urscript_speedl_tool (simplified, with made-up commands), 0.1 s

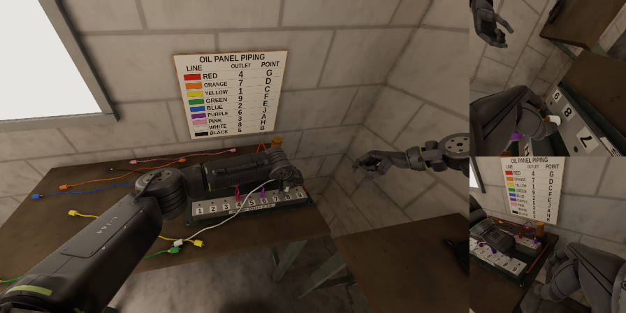R 387 394 353, -55 82 -18, -26 4 96, 17, tips 13 19 105, 13 60 105, 5 36 62, -8 34 55, -18 33 50. L 192 503 386, -10 96 26, -98 -5 -18, 3, tips 12 -28 104, 13 -51 105, 6 -37 54, -8 -36 48, -18 -35 44. Base. Head 0 42. Camera 572, 0 67 74, 100 0 0

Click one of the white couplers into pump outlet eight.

right: speedl(in_tool([0.000, 0.000, 0.000, 0.00, 0.00, 0.00]), a=5)
right: rq_move(203)
right: set_thumb([0.000, 0.000, 0.000])
right: set_index([0.000, 0.000, 0.000])
right: set_middle([0.000, 0.000, 0.000])
right: set_ring([0.000, 0.000, 0.000])
right: set_little([0.000, 0.000, 0.000])
left: speedl(in_tool([0.013, 0.000, 0.019, 0.00, 0.00, 0.00]), a=5)
left: rq_move(255)
left: set_thumb([0.000, 0.000, 0.000])
left: set_index([-0.009, -0.006, -0.001])
left: set_middle([0.000, 0.000, 0.000])
left: set_ring([0.000, 0.000, 0.000])
left: set_little([0.000, 0.000, 0.000])
set_base([0.000, 0.000, 0.00])
set_head([0.00, 0.00])
